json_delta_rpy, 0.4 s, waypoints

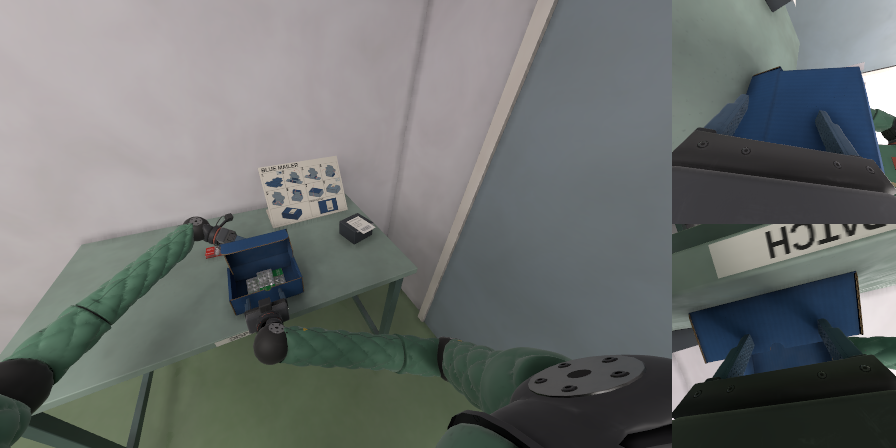R 646 9 911, 94 2 -34, -2 100 0, 90. L 834 10 972, -40 -84 -36, -63 -3 77, 94. Base. Camera 145 -32 1527, 75 -31 -58, -38 -93 0

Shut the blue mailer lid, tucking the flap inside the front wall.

{"right": {"position": {"x": 1.0, "y": 0.2, "z": -0.2}, "rotation": {"roll": -0.1, "pitch": 0.0, "yaw": 0.0}}, "left": {"position": {"x": -35.7, "y": -1.2, "z": -15.8}, "rotation": {"roll": -0.2, "pitch": -1.5, "yaw": -0.3}, "grip": 0.86}}
